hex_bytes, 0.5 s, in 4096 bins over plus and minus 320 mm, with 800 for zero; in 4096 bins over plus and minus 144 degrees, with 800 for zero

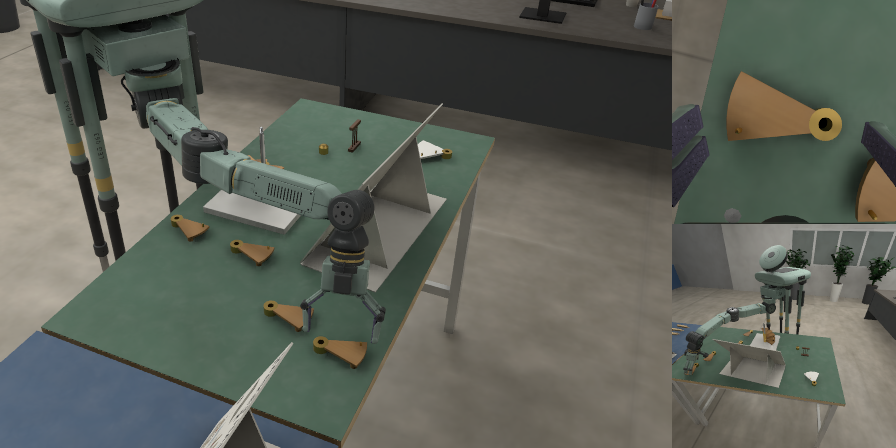R 20 905 894, -7 93 -37, -99 -1 16, 120. Base. Camera 947, 1 58 81, 100 -1 0

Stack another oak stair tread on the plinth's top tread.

7BF8018A3800800800399800800800
